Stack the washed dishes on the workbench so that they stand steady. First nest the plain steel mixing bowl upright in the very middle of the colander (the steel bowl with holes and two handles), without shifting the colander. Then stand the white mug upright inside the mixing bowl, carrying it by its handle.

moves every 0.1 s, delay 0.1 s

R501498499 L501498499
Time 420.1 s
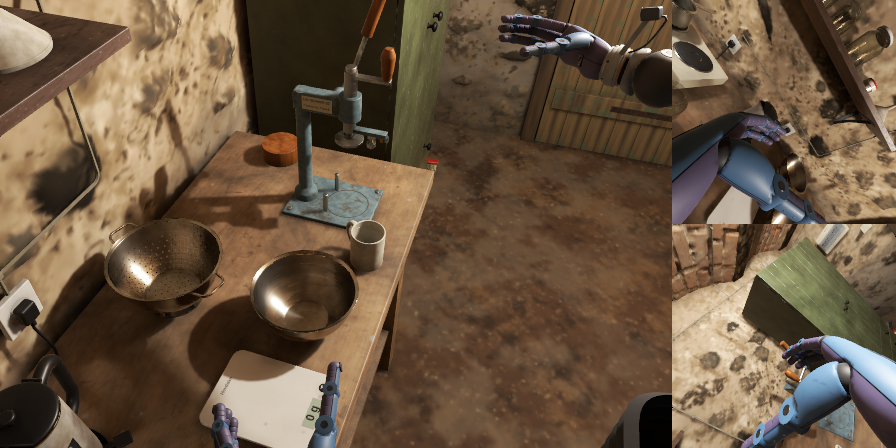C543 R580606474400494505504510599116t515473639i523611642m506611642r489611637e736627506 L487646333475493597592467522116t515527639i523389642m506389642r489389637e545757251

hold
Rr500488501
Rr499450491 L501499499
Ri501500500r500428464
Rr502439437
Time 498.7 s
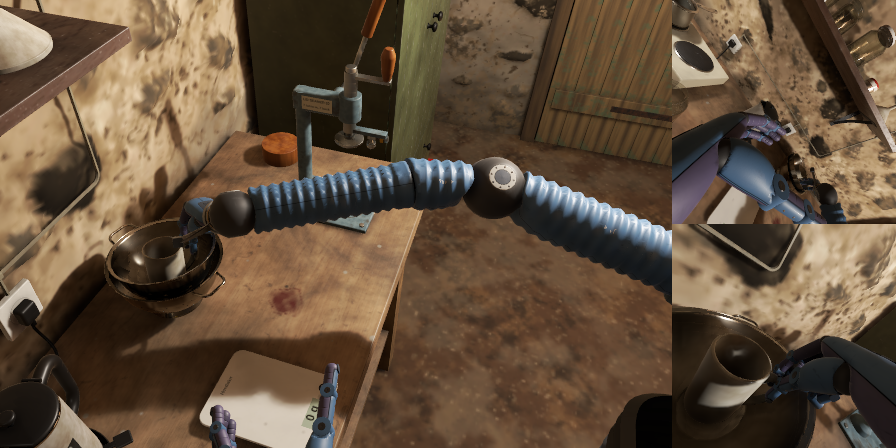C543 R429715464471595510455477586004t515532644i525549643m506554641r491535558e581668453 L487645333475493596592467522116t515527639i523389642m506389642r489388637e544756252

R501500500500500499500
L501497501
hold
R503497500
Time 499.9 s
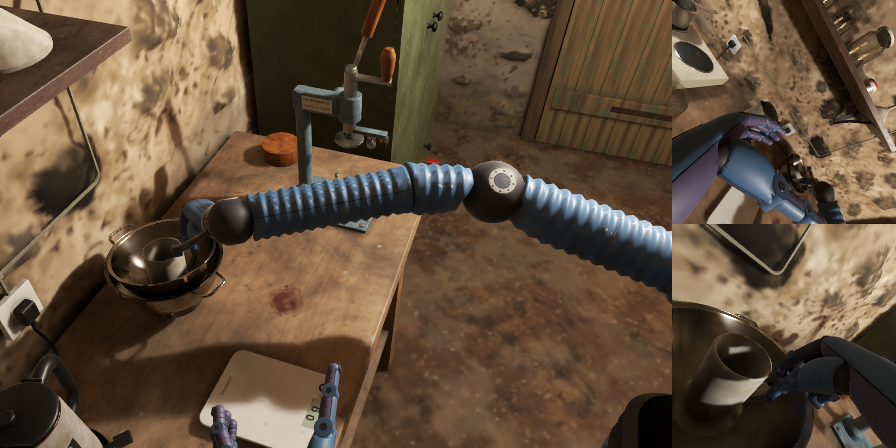C543 R430716463473595517454472584004t515532644i525549643m506553641r491535558e580669451 L487646333475493597592467522116t515527639i523389642m506389642r489388637e545757251

Rt504536493m499482491
hold
R503497500
hold
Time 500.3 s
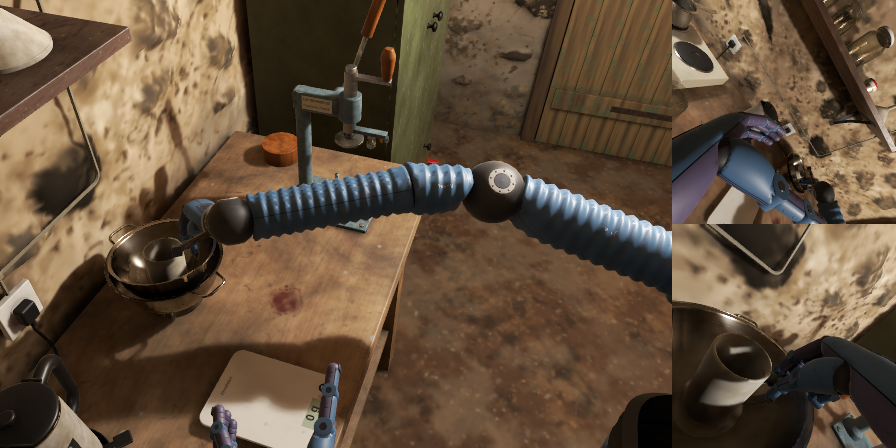C543 R430716463473595517454472584004t515532644i525549643m507554642r491535558e580669451 L487646333475493597592467522116t515527639i523389642m506389642r489388637e545757251

hold
hold
R503494500
R503492499
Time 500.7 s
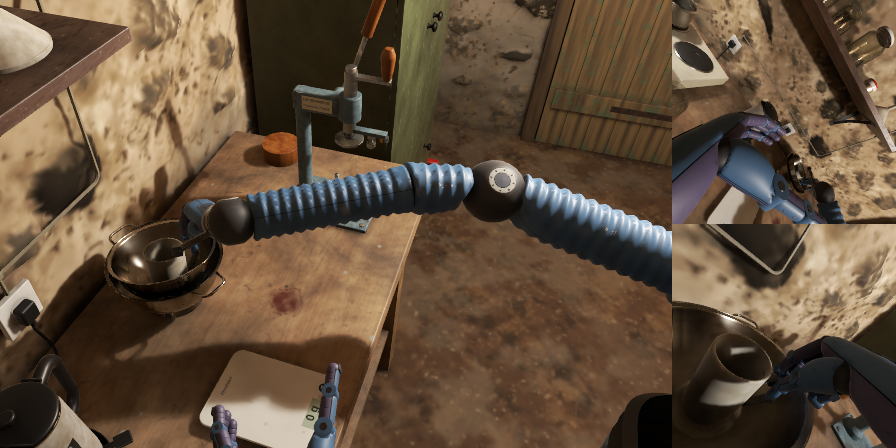C543 R430716463473595517454472584004t515532644i525548643m507554642r491535558e580669451 L487646333475493597592467522116t515527639i523389642m506389642r489388637e545757251

R504492498
R504495497
R504496498
R504497499
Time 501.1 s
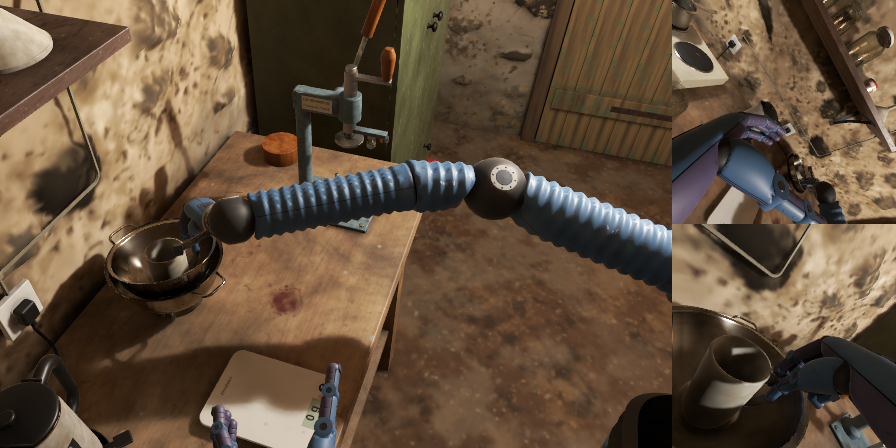C543 R431715462473595517454472584004t514532644i525548643m507554642r491535558e580667452 L487646333475493597592467522116t515527639i523389642m506389642r489388637e545757251

hold
hold
hold
hold
R502499501
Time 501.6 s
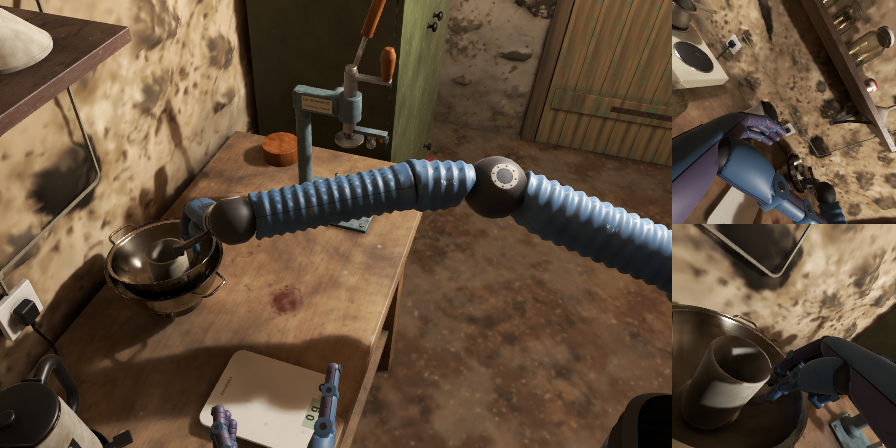C543 R431715462473595517454472584004t514532644i525548643m507554642r491535558e581667452 L487646333475493597592467522116t515527639i523389642m506389642r489388637e545757251

R501500501
R501501502
R500500502
R500500503t507536494i492476486m498481490
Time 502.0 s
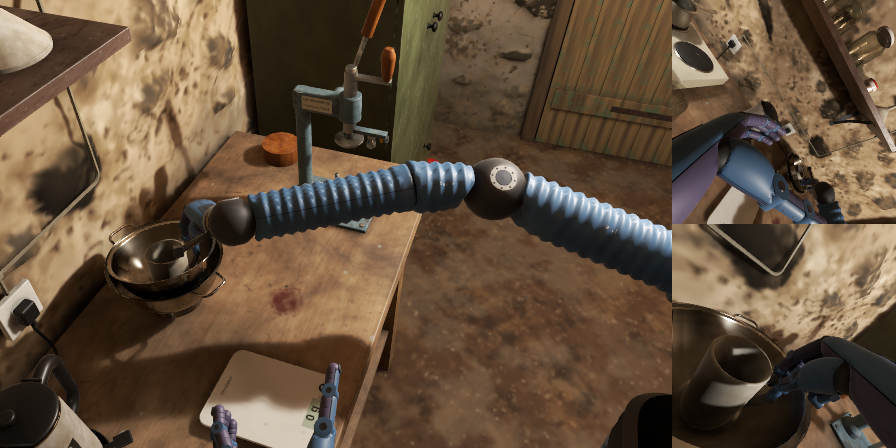C543 R431716463473595517454472584004t514532644i525548643m507554642r491535558e580668452 L487646333475493597592467522116t515527639i523389642m506389642r489388637e545757251

R500500503
R500500503
hold
R501499501
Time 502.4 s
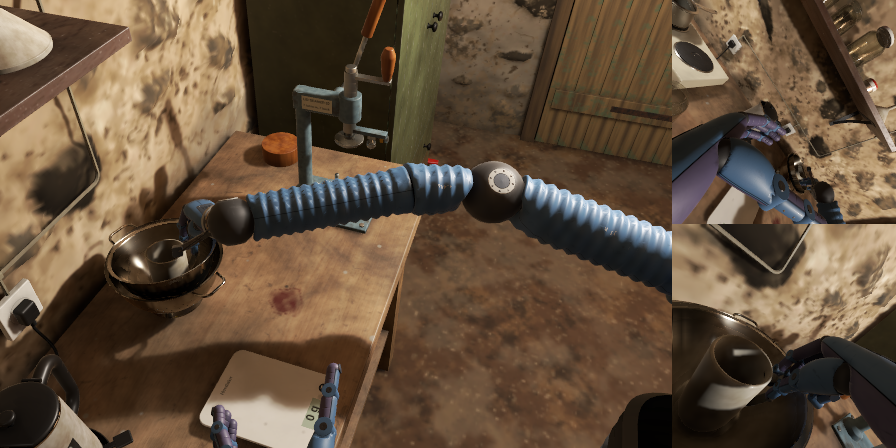C543 R430717464473595517454472584001t515534646i526548643m505553642r491535558e580669451 L487646333475493597592467522116t515527639i523389642m506389642r489388637e545757251

Rt506534492i491475485m500481489
hold
hold
R502490501
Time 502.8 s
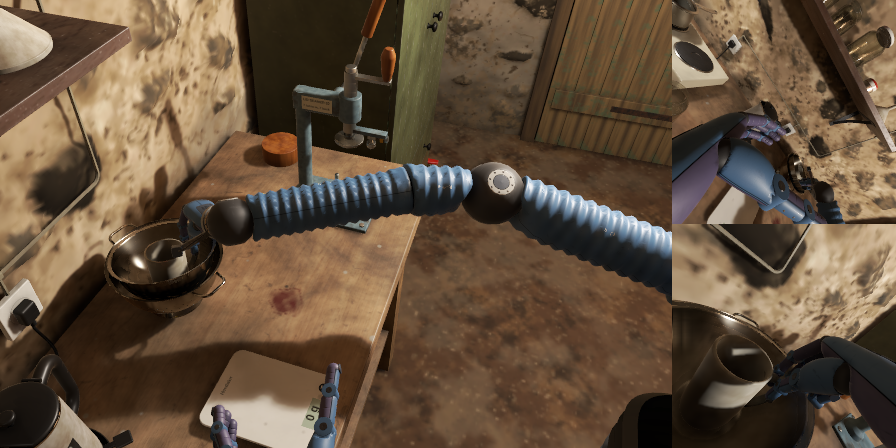C543 R429717464473595517454472585002t514533645i524549643m503552642r491535558e580670451 L487646333475493597592467522116t515527639i523389642m506389642r489388637e545757251

R502483502
R502480502
R502484502
R501488501
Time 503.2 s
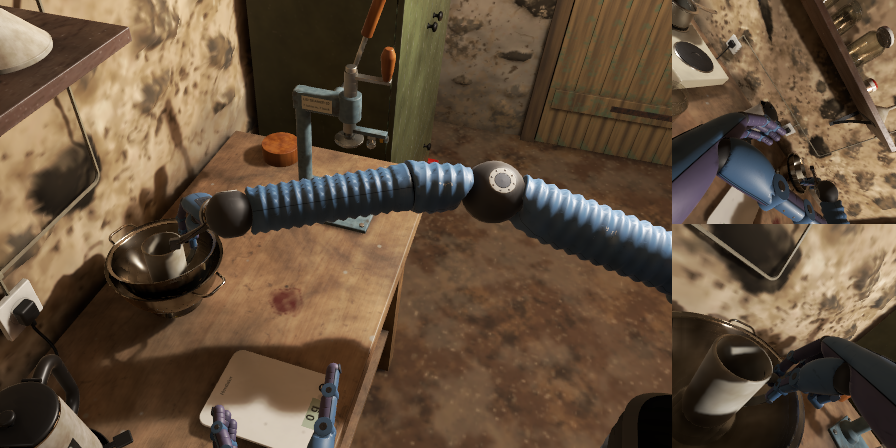C543 R429712464473595517454472584003t514532645i524549643m502552642r491535558e580668450 L487646333475493597592467522116t515527639i523389642m506389642r489388637e545757251

R501492501
hold
hold
Rt505536493m503483490
